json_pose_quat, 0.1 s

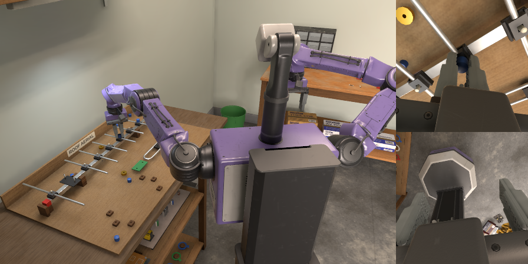R 381 -188 300, 0 0 -100, 0 -100 0, 94. L 604 529 91, 1 0 -100, 27 -96 0, 16. Base. Camera -676 287 859, 85 -9 -52, -11 -99 -1
{"right": {"position": [0.381, -0.188, 0.300], "rotation": [0.001, -1.000, -0.001, 0.000], "gripper": 0.094}, "left": {"position": [0.604, 0.529, 0.091], "rotation": [0.001, 0.991, 0.134, 0.005], "gripper": 0.016}, "base": [0.000, 0.000, 0.000]}

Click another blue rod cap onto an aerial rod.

{"right": {"position": [0.380, -0.189, 0.300]}, "left": {"position": [0.603, 0.529, 0.091], "rotation": [0.001, 0.991, 0.134, 0.001], "gripper": 0.031}}
